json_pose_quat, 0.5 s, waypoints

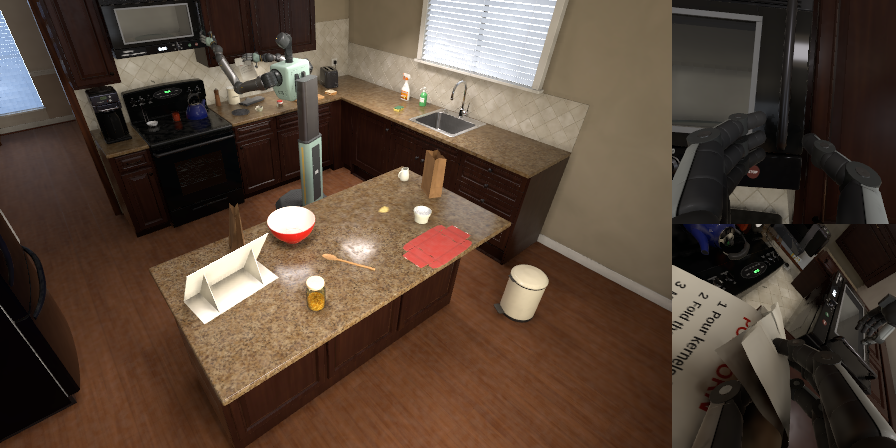R 723 -176 1439, 82 57 -1, -43 64 64, 1, tips 0 -7 143, 23 -4 145, 0 12 151, -23 -6 144. L 857 102 1668, 87 -31 37, -34 -94 1, 39, tips 0 29 145, 23 -28 146, 0 -28 146, -23 -28 147. Base. Camera -1995 2550 2303, 43 -68 -59, -85 -53 0
{"right": {"position": [0.723, -0.176, 1.439], "rotation": [0.559, 0.035, 0.711, 0.426], "gripper": 0.001, "thumb": [0.000, -0.007, 0.143], "index": [0.023, -0.004, 0.145], "middle": [0.000, 0.012, 0.151], "ring": [-0.023, -0.006, 0.144]}, "left": {"position": [0.857, 0.102, 1.668], "rotation": [0.147, 0.553, -0.093, 0.815], "gripper": 0.039, "thumb": [0.000, 0.029, 0.145], "index": [0.023, -0.028, 0.146], "middle": [0.000, -0.028, 0.146], "ring": [-0.023, -0.028, 0.147]}, "base": [0.000, 0.000, 0.000]}

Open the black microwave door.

{"right": {"position": [0.721, -0.175, 1.441], "rotation": [0.558, 0.034, 0.711, 0.425], "gripper": 0.000, "thumb": [0.000, 0.001, 0.139], "index": [0.023, -0.006, 0.144], "middle": [0.000, -0.007, 0.143], "ring": [-0.023, -0.007, 0.143]}, "left": {"position": [0.856, 0.102, 1.670], "rotation": [0.150, 0.553, -0.096, 0.814], "gripper": 0.040, "index": [0.023, -0.029, 0.146]}}
